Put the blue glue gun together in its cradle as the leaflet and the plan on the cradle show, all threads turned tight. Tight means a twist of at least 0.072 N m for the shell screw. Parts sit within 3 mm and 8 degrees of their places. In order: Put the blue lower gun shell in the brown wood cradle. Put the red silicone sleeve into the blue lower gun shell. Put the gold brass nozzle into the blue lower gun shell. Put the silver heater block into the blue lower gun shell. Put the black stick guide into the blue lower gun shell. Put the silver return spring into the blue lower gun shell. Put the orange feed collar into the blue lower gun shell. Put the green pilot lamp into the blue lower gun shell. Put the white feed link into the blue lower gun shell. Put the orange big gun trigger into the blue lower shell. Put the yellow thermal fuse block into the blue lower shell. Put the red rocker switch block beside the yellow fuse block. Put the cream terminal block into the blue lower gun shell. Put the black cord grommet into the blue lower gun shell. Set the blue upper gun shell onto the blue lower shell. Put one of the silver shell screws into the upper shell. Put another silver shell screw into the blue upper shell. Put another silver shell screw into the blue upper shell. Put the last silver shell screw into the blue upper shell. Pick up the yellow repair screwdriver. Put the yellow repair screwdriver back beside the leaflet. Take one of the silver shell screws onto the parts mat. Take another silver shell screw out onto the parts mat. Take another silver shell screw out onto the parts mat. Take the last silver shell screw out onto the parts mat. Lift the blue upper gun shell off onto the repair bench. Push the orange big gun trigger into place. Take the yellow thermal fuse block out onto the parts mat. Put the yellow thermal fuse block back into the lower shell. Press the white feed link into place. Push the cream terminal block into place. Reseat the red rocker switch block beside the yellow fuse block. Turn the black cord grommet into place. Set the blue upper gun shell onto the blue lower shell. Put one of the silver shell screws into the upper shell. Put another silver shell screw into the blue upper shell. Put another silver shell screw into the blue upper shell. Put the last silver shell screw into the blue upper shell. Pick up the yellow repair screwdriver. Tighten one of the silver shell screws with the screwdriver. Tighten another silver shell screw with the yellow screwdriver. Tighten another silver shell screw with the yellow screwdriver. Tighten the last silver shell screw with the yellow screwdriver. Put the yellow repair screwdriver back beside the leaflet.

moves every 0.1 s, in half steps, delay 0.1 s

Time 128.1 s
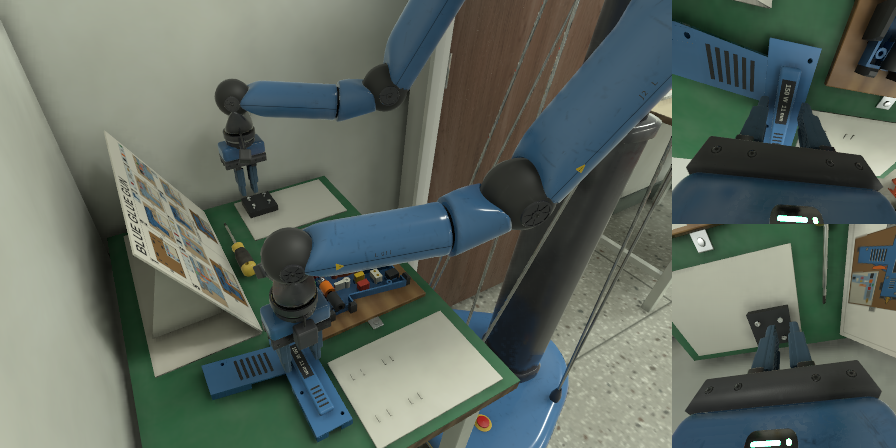C539 R447646464500600500412500453018e527586474 L485657354500600500589500546042e562584369

hold
hold
L502498500500498502470
hold
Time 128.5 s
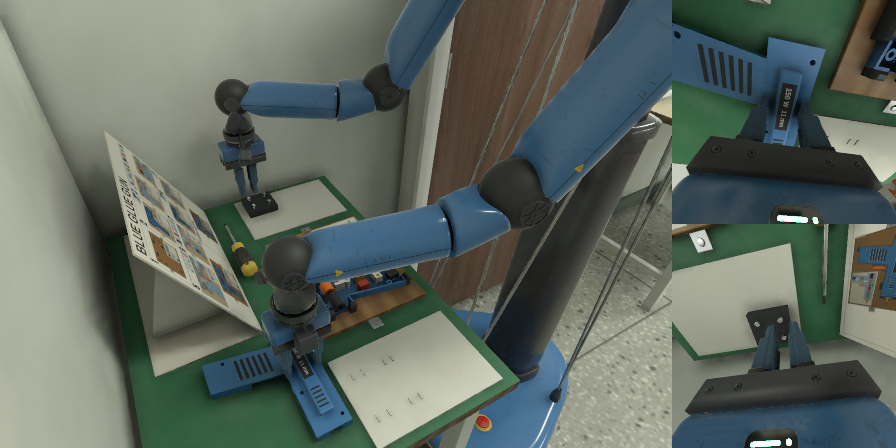C539 R447646464500600500412500453018e527586474 L485659354500600500589500546042e562584369

L500500500500500500500
hold
hold
hold
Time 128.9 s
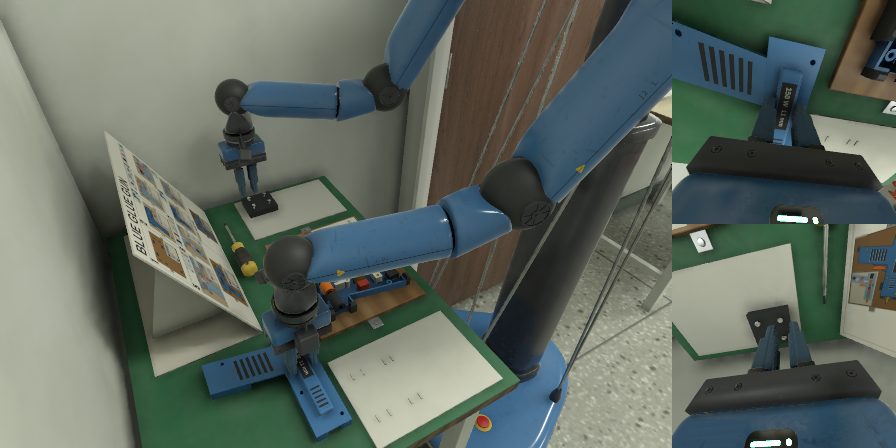C539 R447646464500600500412500453018e527586474 L485659354500600500588500547025e562584369

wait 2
L500476500
L502450498500502500500
L512436492500510500500
L524434486500522500500
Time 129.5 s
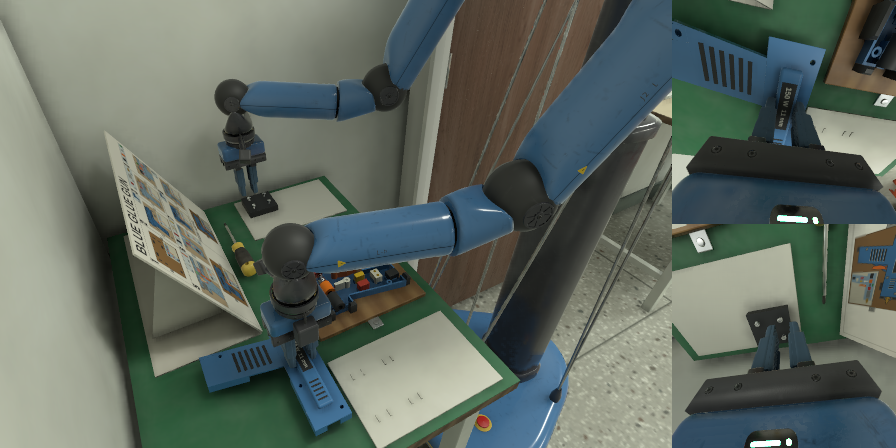C539 R447646464500600500412500453018e527586474 L486652353499600500589500545025e563584369

L538456474500538498500
L554484461500552498500
L560496455500558500500
L558498457500558500500
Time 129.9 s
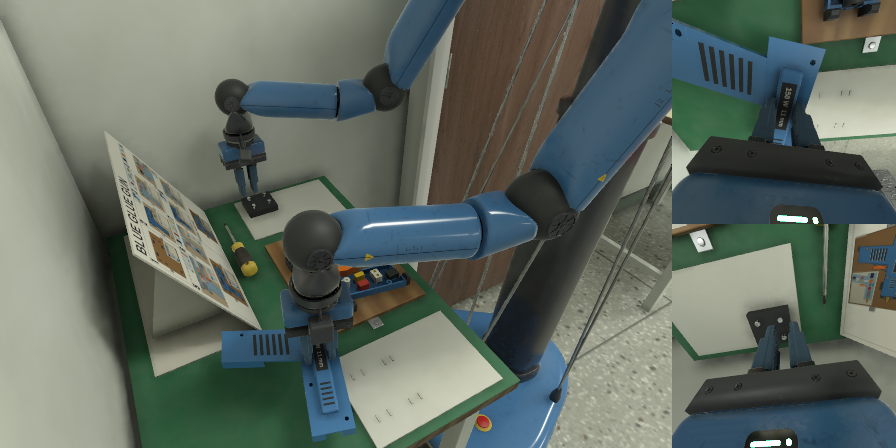C539 R447646464500600500412500453018e527586474 L495644347500600501599500514025e571588369

L552500468498560500500
L544500482498560500500
L526500502500560498500
L510500522500558498500
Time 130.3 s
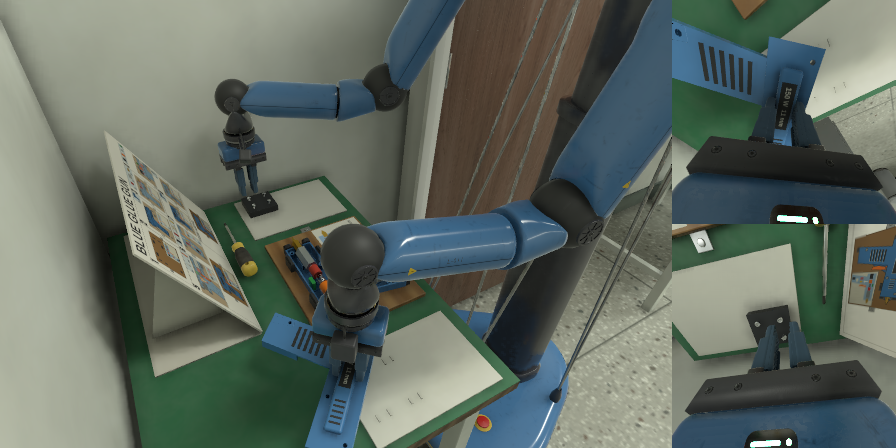C539 R447646464500600500412500453018e526586474 L506644341500600500595500469025e580591369

L498500540500558500500
L490500550500560500500
L487498554500560500500
L487498554500558500500
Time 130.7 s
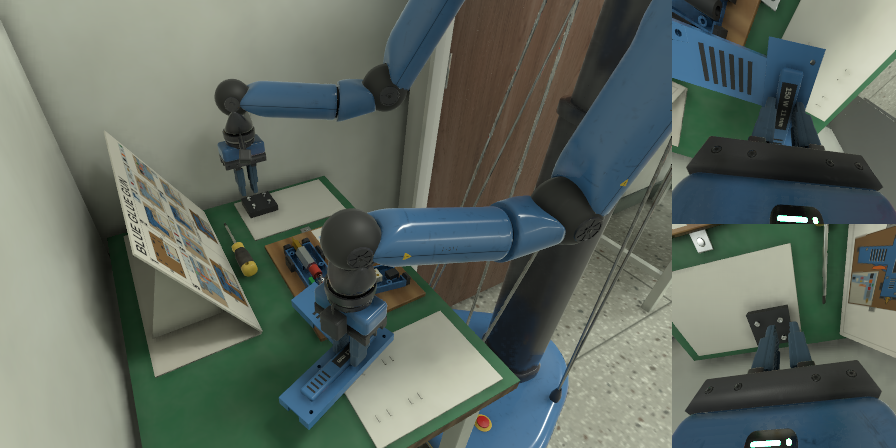C539 R447646464500600500412500453018e527586474 L505645350500600500571500430025e582592371

L489498554500558502500
L489500554500558502500
L487500554502558500500
L487498554502560500500
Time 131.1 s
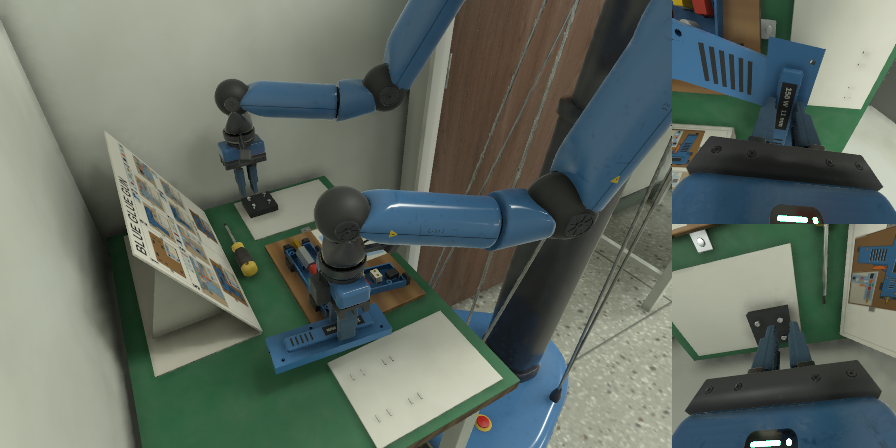C539 R447646464500600500412500453018e527586474 L502645362500600500533500406025e581592374

L487498554500560500500
L487500554500558500500
L489500554500558500500
L489498554500558500500
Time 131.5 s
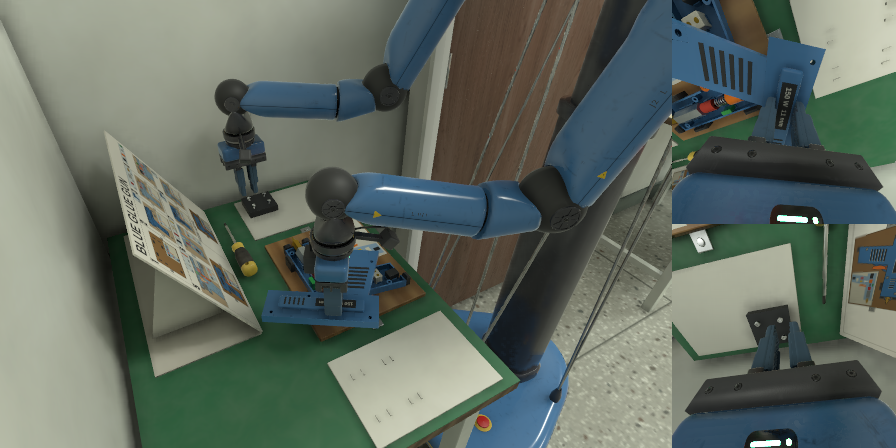C539 R447646464500600500412500453018e527586474 L499645374500600500487500401025e579591377

L487498554500558500500
L487498554502558500500
L489500554502558500500
L489500554500558500500
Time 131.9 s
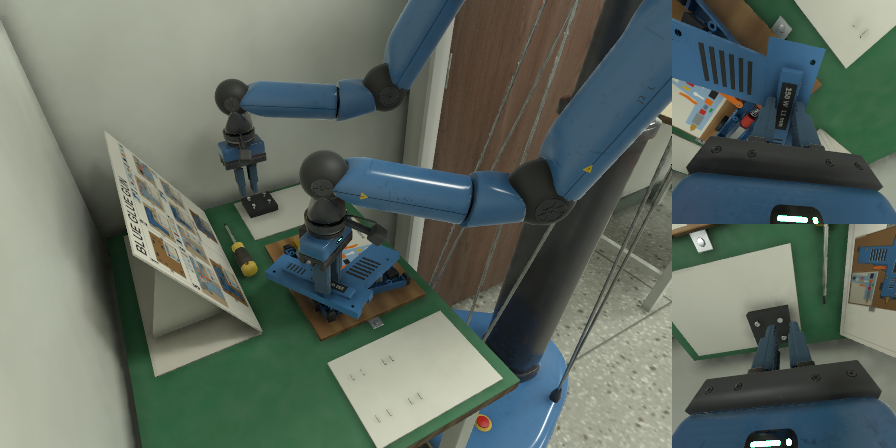C539 R447646464500600500412500453018e527586474 L496644387500600500445500417025e576590380

L489500554500558500500
L488504550500556500500
L490516536502540500500
L496526520502522500500
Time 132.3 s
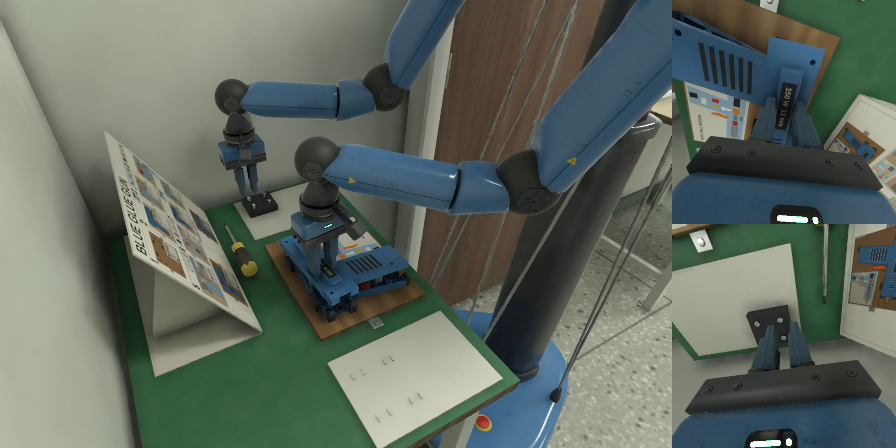C539 R447646464500600500412500453018e527586474 L493646398500600500415500447025e572589384

L498518508500510502500
hold
hold
hold
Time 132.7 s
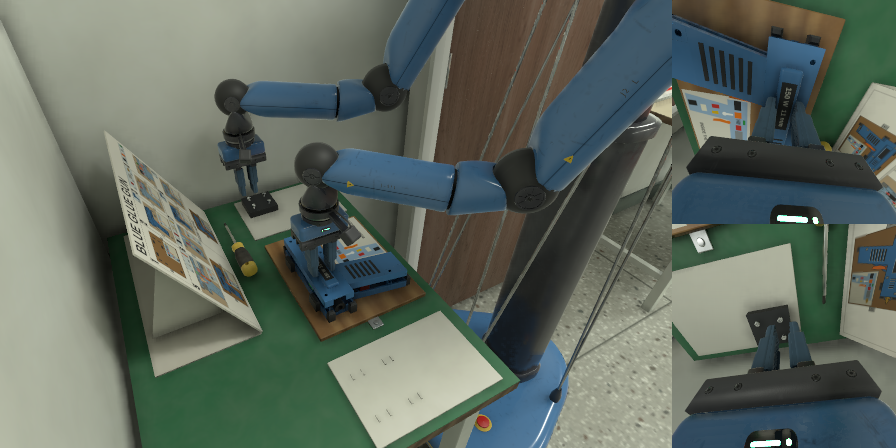C539 R447646464500600500412500453018e527586474 L493649400500600500412500453025e572589385

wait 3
L502500498
L502500498500498498500
L502500498
hold
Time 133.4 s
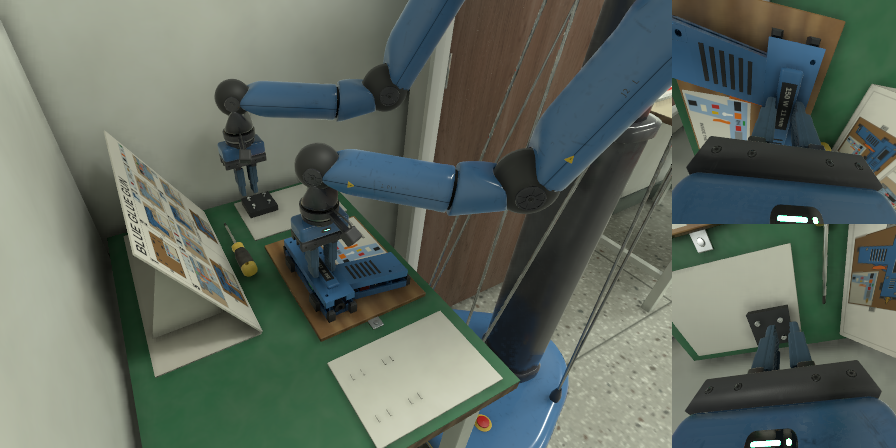C539 R447646464500600500412500453018e527586474 L493649399500600500412500453025e572589385

L500508500
L500514502
L500516502
L502514500
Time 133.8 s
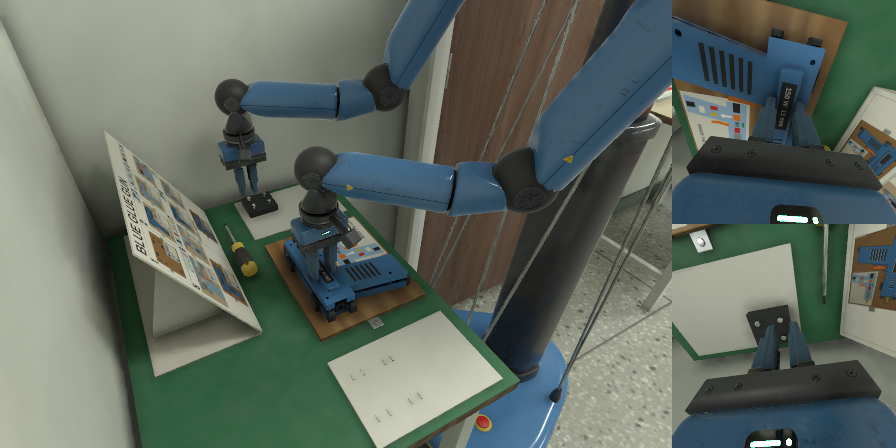C539 R447646464500600500412500453018e527586474 L493651399501600500412500452025e571588385

L502508500
hold
hold
L502502500500500500512
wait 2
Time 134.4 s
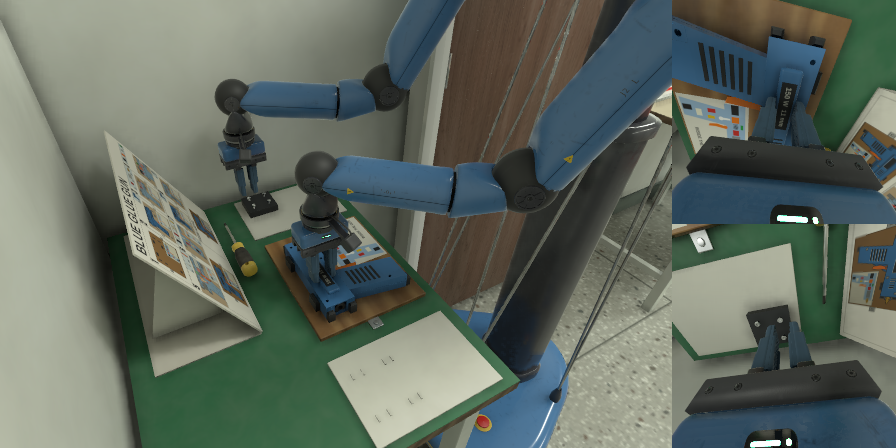C539 R447646464500600500412500453018e527586474 L493653399500600500412500453025e571588385

hold
hold
hold
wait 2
R496506514 L498474494500500500519
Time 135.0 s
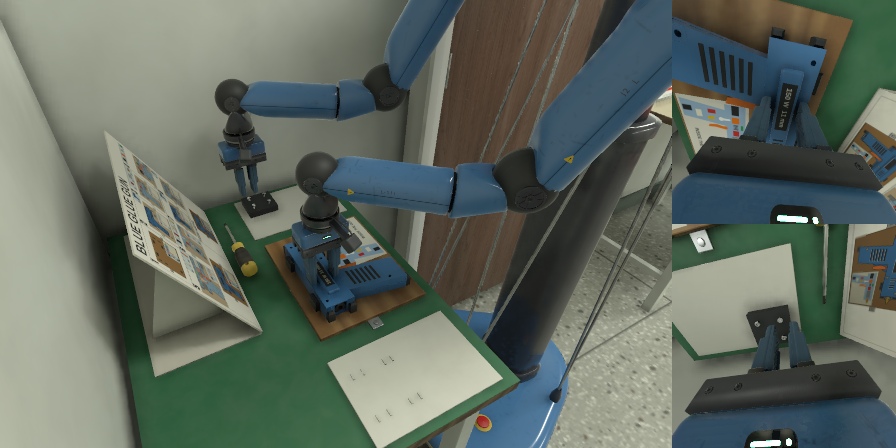C539 R447646464500600500412500453018e527586474 L493653399500600500412500453037e572589385

R492514530 L496452480
R492514534 L489460446
R494512528 L487480412
R496506514 L483490394
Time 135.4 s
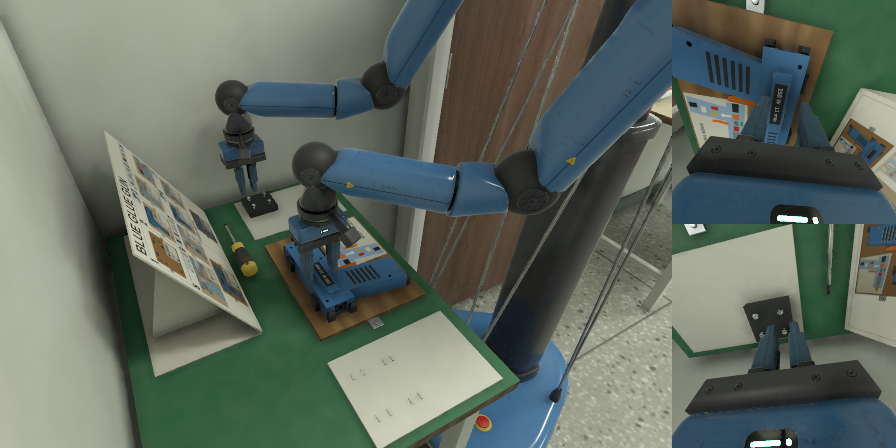C539 R446648469500600500412500453018e525586475 L492646394500600500412500453048e571589383

L481498388
L483500388
R502500500 L483500390
L481498392
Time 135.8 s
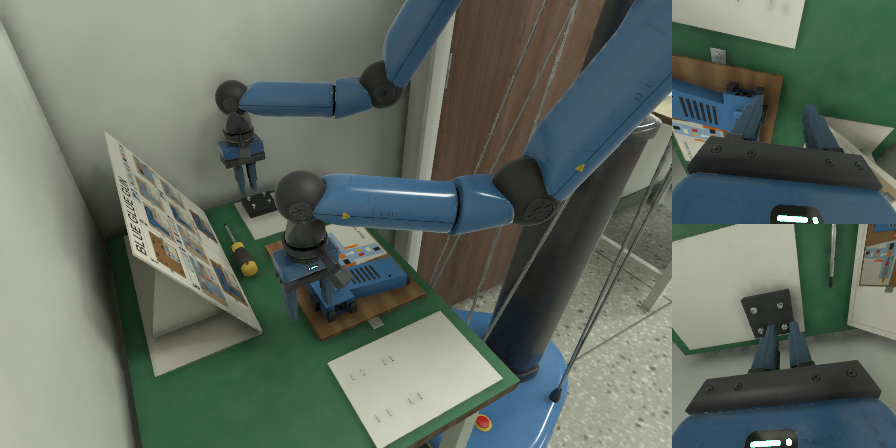C539 R445649470500600500412500453018e525586476 L489645369501600500412501453056e568587375

L483498392
L483500394
L483500398
L487502422
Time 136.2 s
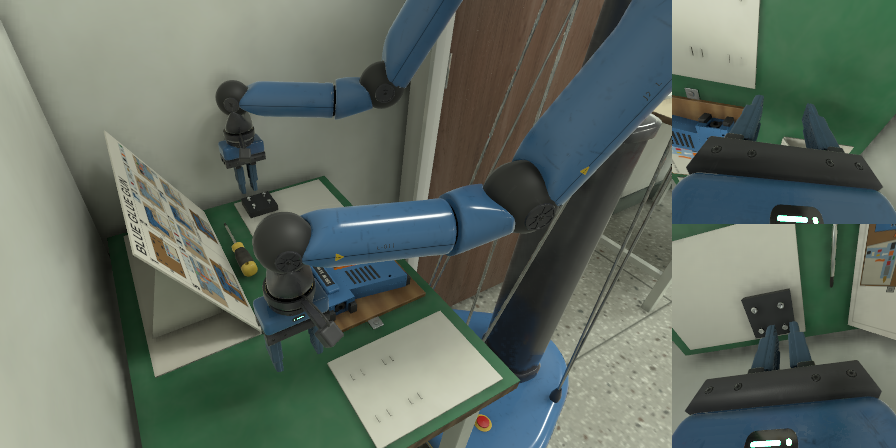C539 R445649471500600500412500453018e525586476 L485645345500600500412501453056e561583366

L492506450
L498504476
hold
L500498502
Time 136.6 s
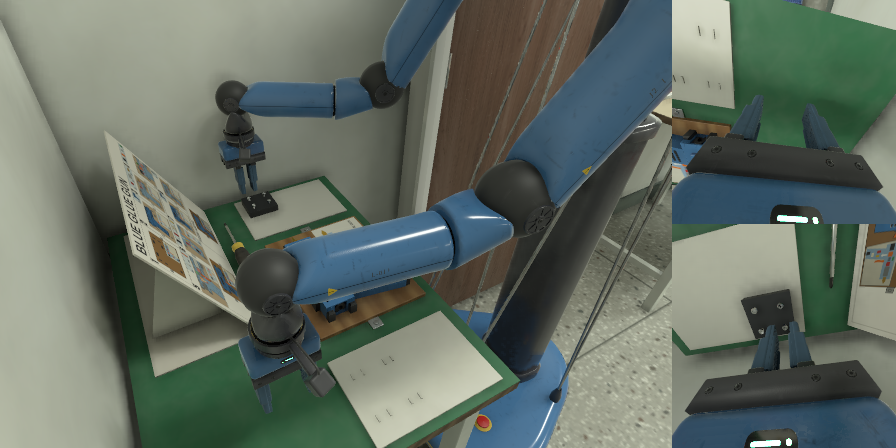C539 R445649470500600500412500453018e525586476 L483646332500600500412501453056e557579360

hold
hold
hold
R498516502
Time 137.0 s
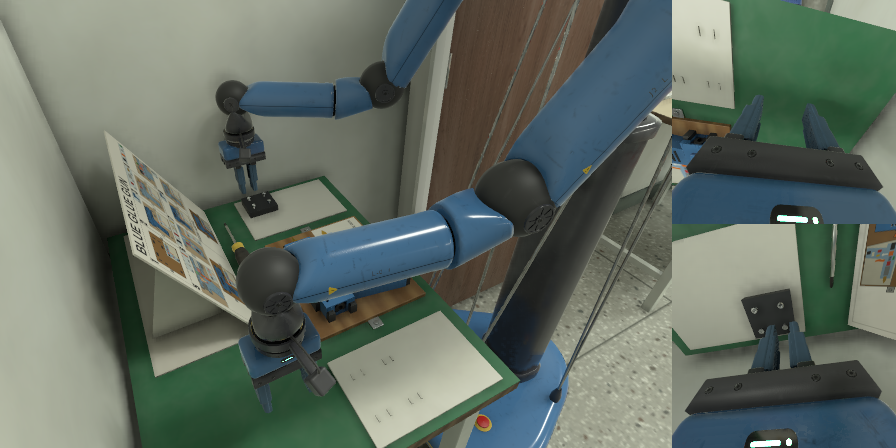C539 R445649471500600500412500453018e525586476 L483646332500600500412500453056e557579360

R498532504500502500500
R500536504
R500532502
R500518500
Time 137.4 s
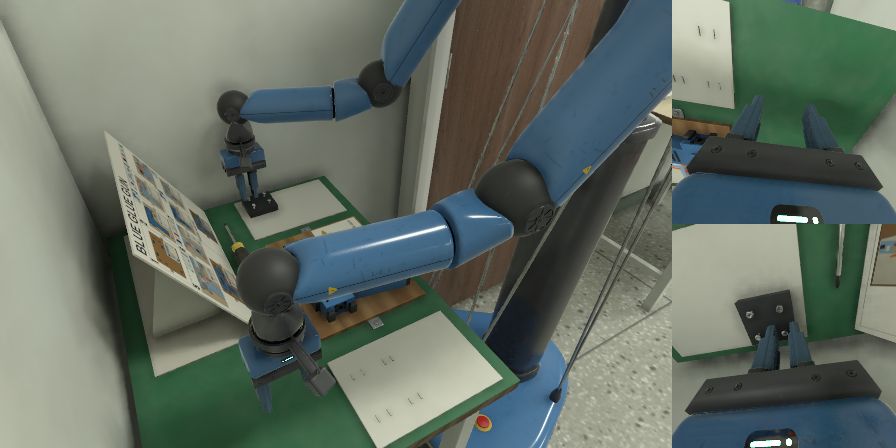C539 R445656471500600500411500454018e524585476 L483646333500600500412500453056e557579360

hold
hold
R500498500500500500482
hold
hold
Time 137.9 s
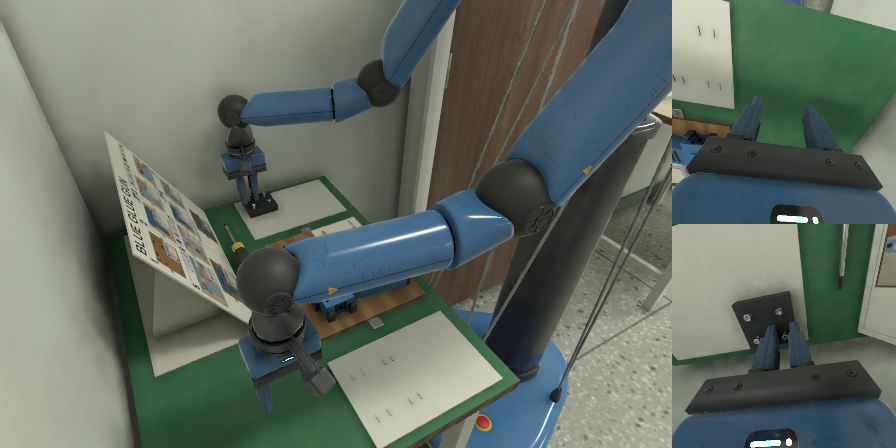C539 R445657471500600500411500454018e524585476 L483646332500600500412500453056e557579360

hold
hold
R502500500
hold
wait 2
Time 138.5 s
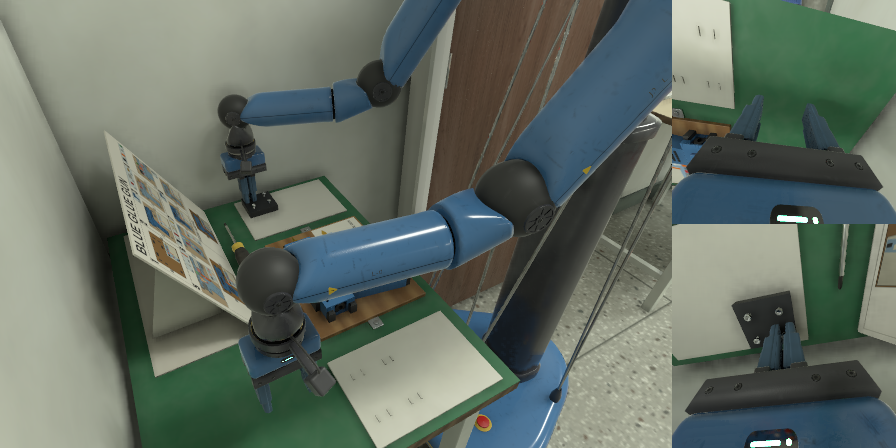C539 R445657471500600500411500454008e524585476 L483646332500600500412500453056e557579360

R500474500
R502450498
R512436480
R526438458
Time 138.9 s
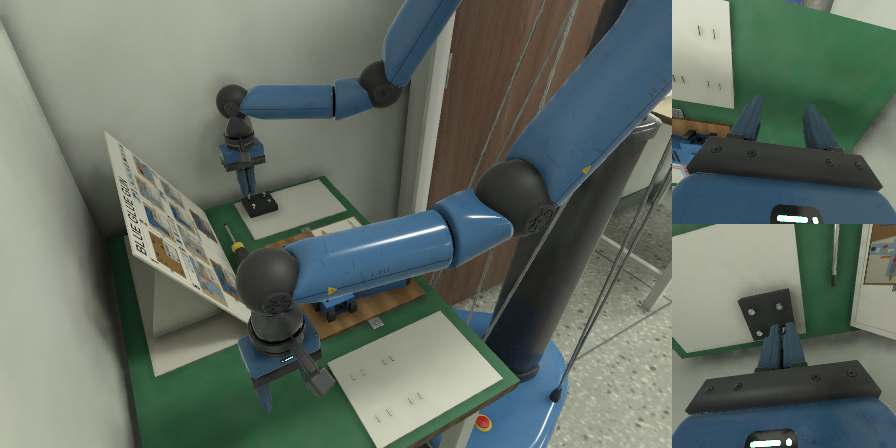C539 R445650471500600500411500454008e525586476 L483646333500600500412500453056e557579360

R539460434
R549488416
R553500407
R553502405
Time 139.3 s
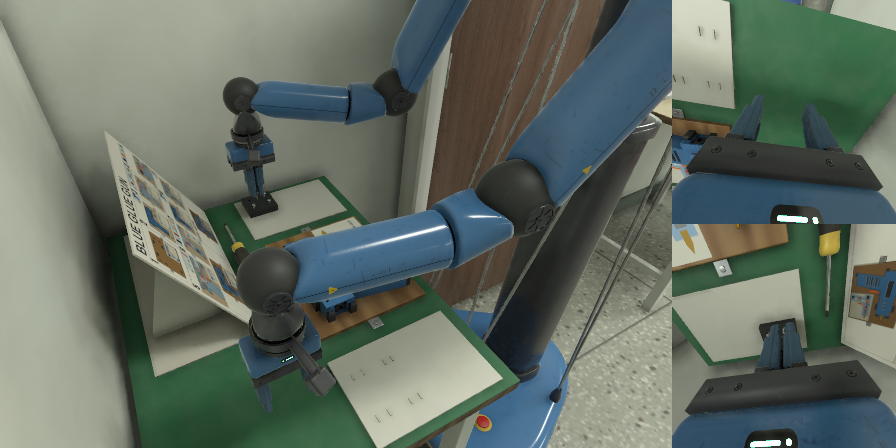C539 R455643455500600500411500454008e532589472 L483646332500600500412500453056e557579360

R553500407
R551500410
R553500409
R553500407
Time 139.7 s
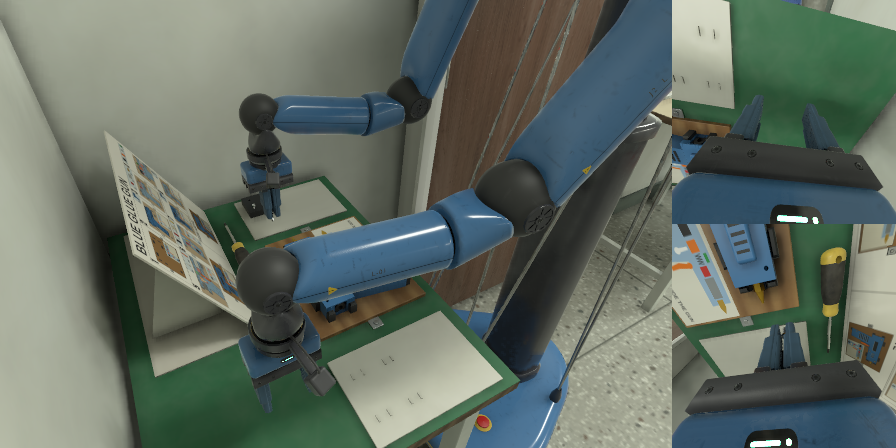C539 R466643434500600500411500454008e539591467 L483646333500600500412500453056e557579360

R551500408
R551500408500498500500
R553500407
R553498409
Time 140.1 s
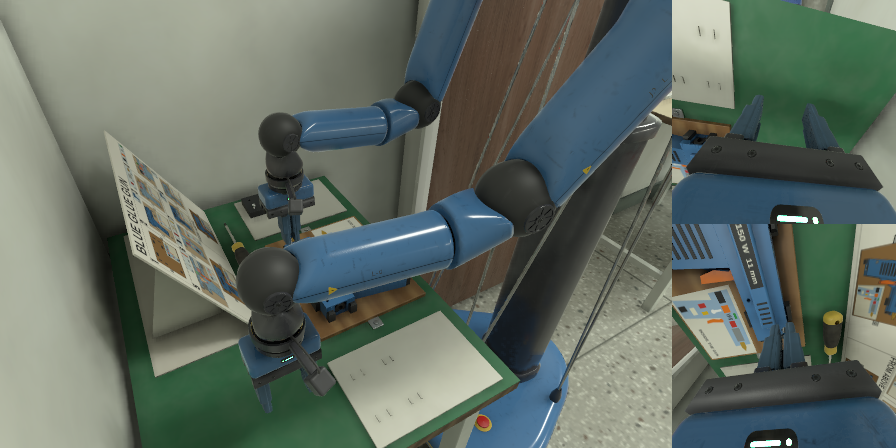C539 R478643413500600501412500453008e542591461 L483646332500600500412500453056e557579360

R551498410
R551500408
R551500410
R547502418
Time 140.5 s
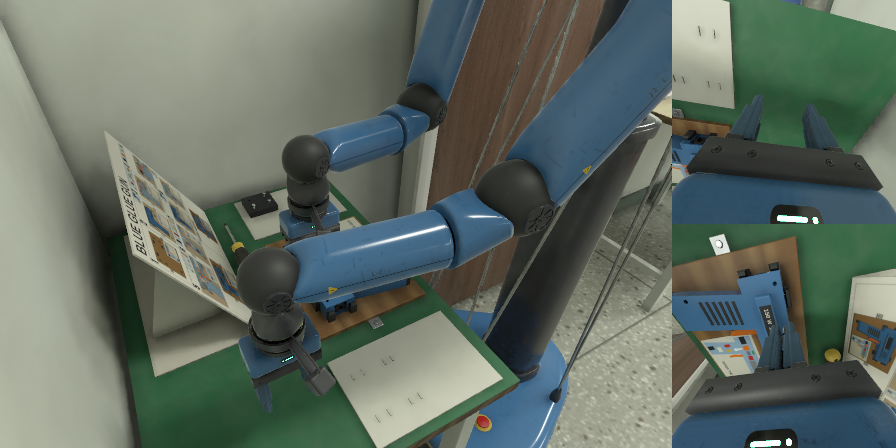C539 R490643393500600501412500453008e543589454 L483646333500600500412500453056e557579360

R533514442
R518524470
R506516490
R502506500
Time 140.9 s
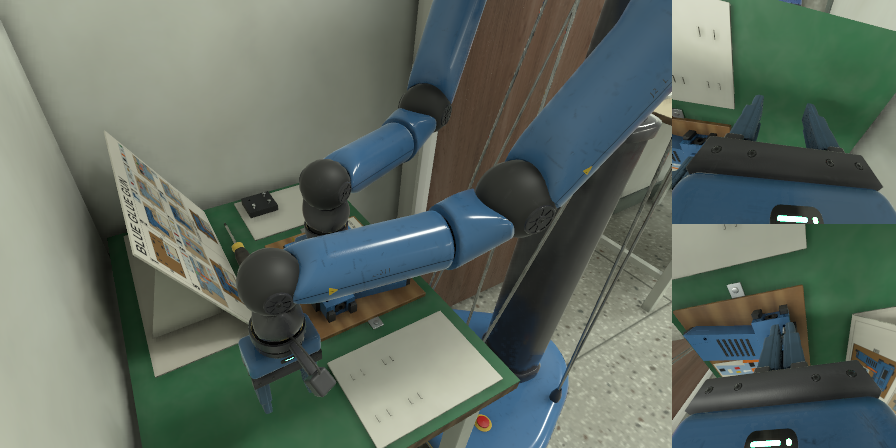C539 R497647382500600501412500453008e543587447 L483646332500600500412500453056e557579360

hold
hold
hold
hold
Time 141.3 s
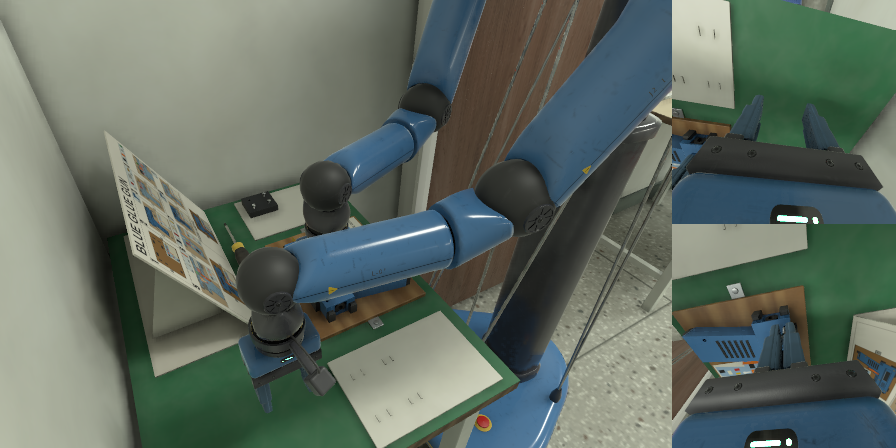C539 R497647382500600500412500453008e544587447 L483646333500600500412500453056e557579360

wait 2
R500500500
hold
R500500500
R500502500
R500506500
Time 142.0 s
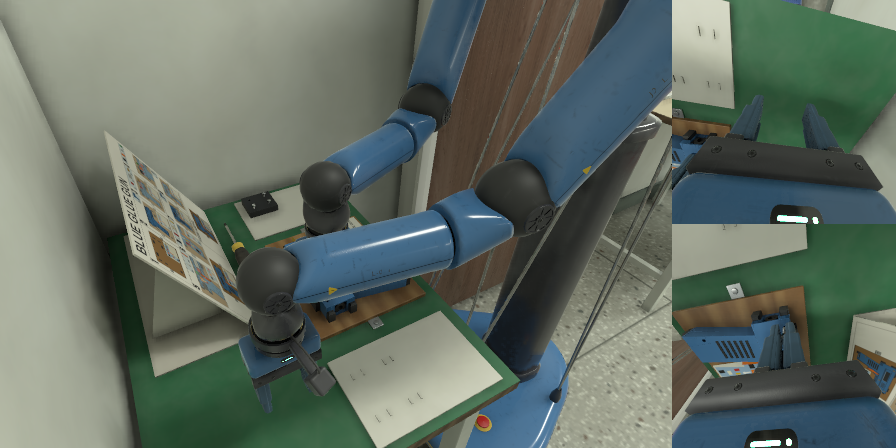C539 R497647382500600500412500453008e543587447 L483646332500600500412500453056e557579360

R500506500
R500504500
R500502500500498500500
hold
